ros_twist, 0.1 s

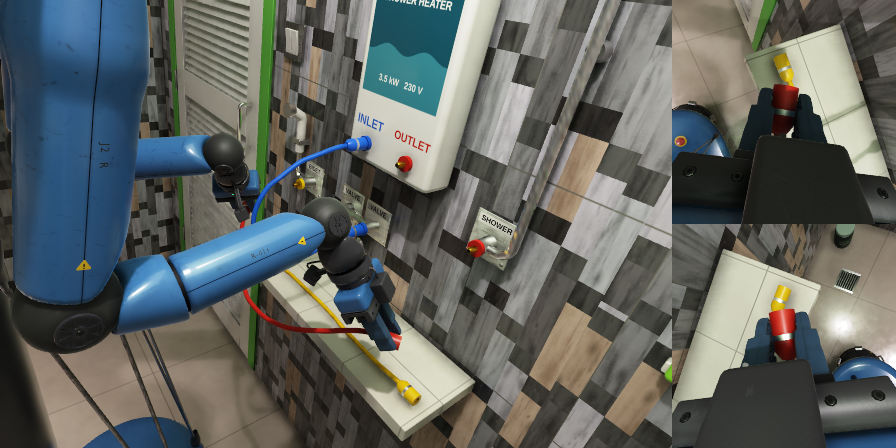R 407 -302 149, 40 -41 -82, -82 -55 -13, 23. L 389 185 150, 43 43 -80, 84 -50 18, 23. Base. Camera -13 -624 627, 57 67 -49, 80 -58 13

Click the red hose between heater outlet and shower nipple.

right_twist: {linear: {x: -0.039, y: 0.033, z: 0.045}, angular: {x: 0.01, y: -0.04, z: 0.69}}
right_gripper: {position: 0.000}
left_twist: {linear: {x: -0.047, y: -0.100, z: 0.093}, angular: {x: -0.04, y: -0.08, z: -0.69}}
left_gripper: {position: 0.000}
cmd_vel: {linear: {x: 0.000, y: 0.000}, angular: {z: 0.00}}
